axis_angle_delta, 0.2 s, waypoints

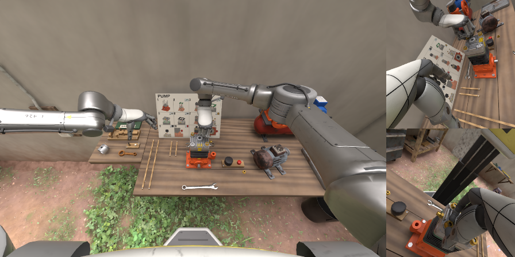R 589 -64 218, -2 1 -100, -100 4 2, 4, tips 17 36 122, 18 66 124, 7 47 80, -11 44 71. L 548 235 280, 0 0 -100, -62 79 0, 104, tips 9 10 133, 25 -111 135, 7 -113 136, -11 -113 132. Base. Head 0 49. Camera 135 3 782, 66 0 -75, 0 -100 0

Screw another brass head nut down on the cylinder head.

right position: 0.0 -0.1 0.0; rotation: 0.00 0.00 -1.00 14.0; gripper: 0.0; thumb: 0.1 0.5 0.0; index: 0.1 -0.5 0.0; middle: 0.0 0.0 0.0; ring: 0.0 0.0 0.0
left position: 0.0 0.0 0.0; gripper: 10.3; thumb: 0.0 -0.1 0.0; index: 0.0 -0.1 0.0; middle: 0.0 0.0 0.0; ring: 0.0 0.0 0.0
base: 0.0 0.0 0.0
